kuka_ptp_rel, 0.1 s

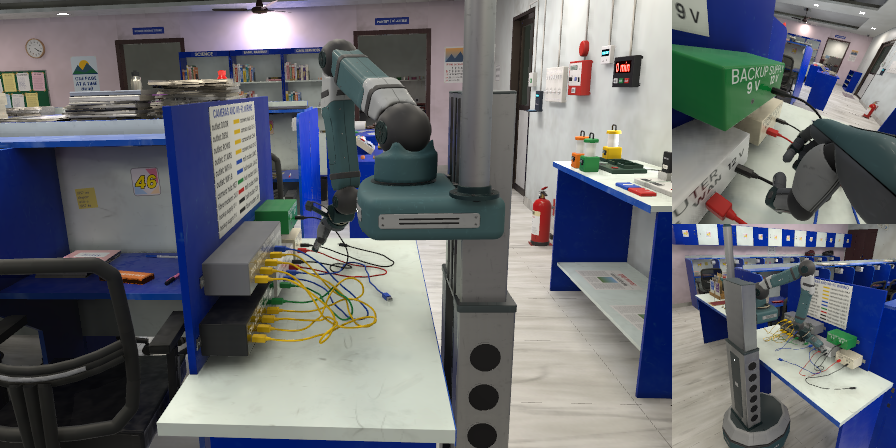R joints 61 56 135 -58 39, 299 -362 84, 46 -5 -89, -2 -100 4, 9, tips 18 30 107, 18 64 108, 7 44 74. Torso joints 768. Base. Camera 120 1177 546, 7 -97 -24, -100 -7 -3

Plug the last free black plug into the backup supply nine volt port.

PTP_REL {A1 0.05, A2 -0.07, A3 0.13, A4 -0.08, A5 0.15}
GRIP(11.2)
SET_thumb({thumb_x -0.5, thumb_y -2.9, thumb_z 0.0})
SET_index({index_x -0.5, index_y 3.1, index_z 0.1})
